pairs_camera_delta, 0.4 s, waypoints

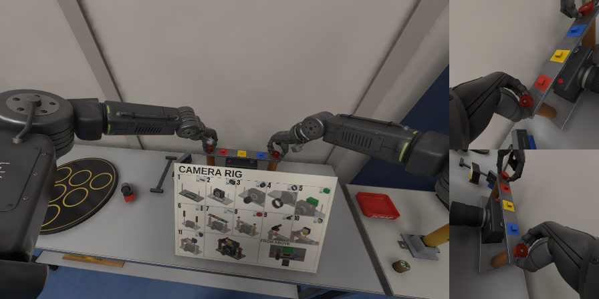R 193 16 674, 2 72 69, -65 -51 56, 20, tips 12 23 104, 20 57 105, 5 55 105, -8 34 53, -17 33 48. L -57 -3 692, -2 73 69, -47 60 -65, 22, tips 11 -25 104, 20 -58 106, 5 -60 105, -8 -34 52, -17 -33 47. Base. Camera 1430, 0 -72 -70

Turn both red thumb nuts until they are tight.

R: position x=-3 y=-1 z=-1 rotation rx=+1.0 ry=+32.0 rz=+32.2 grip=-15 thumb thumb_x=+3 thumb_y=+16 thumb_z=-5 index index_x=-1 index_y=-9 index_z=-2 middle middle_x=-1 middle_y=-8 middle_z=-3 ring ring_x=+0 ring_y=+0 ring_z=-3 little little_x=+0 little_y=+0 little_z=-3 | L: position x=+0 y=-1 z=+1 rotation rx=+0.3 ry=+33.6 rz=+31.2 grip=-15 thumb thumb_x=+3 thumb_y=-15 thumb_z=-5 index index_x=-1 index_y=+11 index_z=-3 middle middle_x=+0 middle_y=+8 middle_z=-3 ring ring_x=+0 ring_y=+0 ring_z=-3 little little_x=+0 little_y=-1 little_z=-3 | base forward=+0 left=+0 turn_left=+0.0
